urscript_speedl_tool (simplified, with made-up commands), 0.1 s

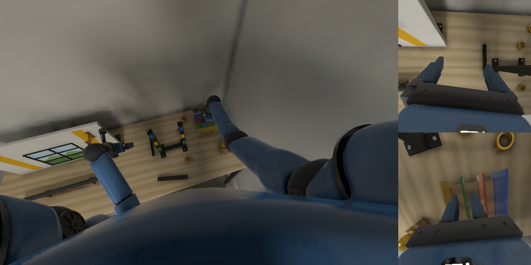R 27 846 524, -25 97 -6, -23 0 97, 30. L -422 730 311, -6 87 49, 99 0 13, 94. Base. Camera 920, 0 88 48, 100 0 0

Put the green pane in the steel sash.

right: speedl(in_tool([0.000, 0.000, 0.000, 0.00, 0.00, 0.00]), a=5)
right: rq_move(255)
left: speedl(in_tool([0.000, 0.000, 0.000, 0.00, 0.00, 0.00]), a=5)
left: rq_move(0)
set_base([0.000, 0.000, 0.00])
